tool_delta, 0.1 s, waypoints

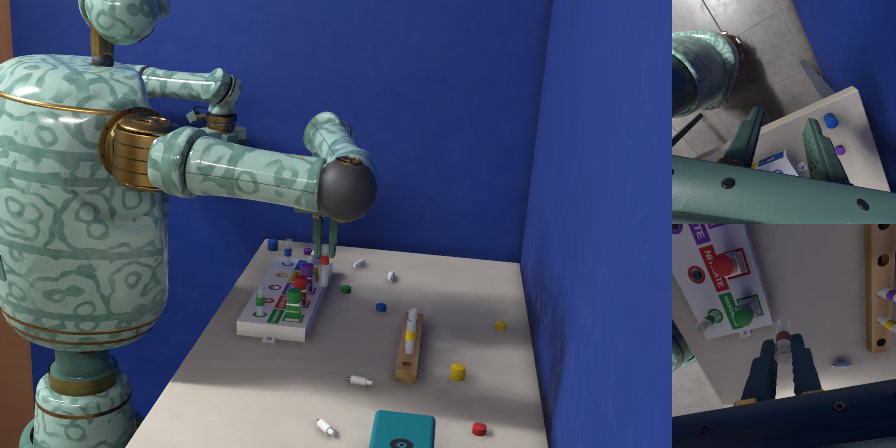R 9 555 1539, 1 100 -1, 99 -1 -15, 15. L -236 556 1979, 0 100 1, 74 0 67, 40. Base. Camera 731, 2 31 95, 100 -5 0

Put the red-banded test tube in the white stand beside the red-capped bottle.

R551424514500501500485 L500500500 B500501500
